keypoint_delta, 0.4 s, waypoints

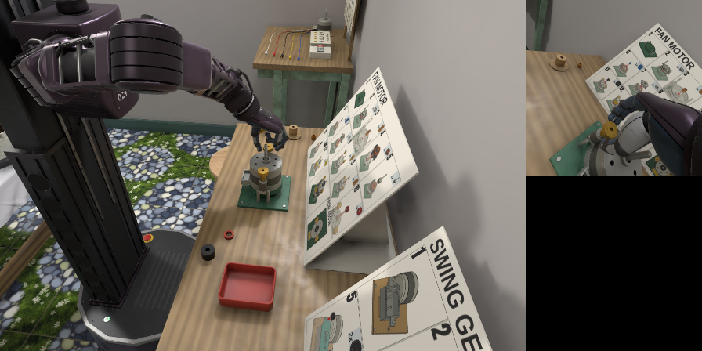R 14 469 691, 0 100 0, 98 0 20, 29, tips 12 19 105, 20 60 105, 6 61 106, -8 34 52, -18 33 47. Base. Camera 578, 0 63 78, 100 0 0

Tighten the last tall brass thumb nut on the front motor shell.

R500500499509501503488501499t501505500i500495500m499494500r500500502l500500502 B500500500
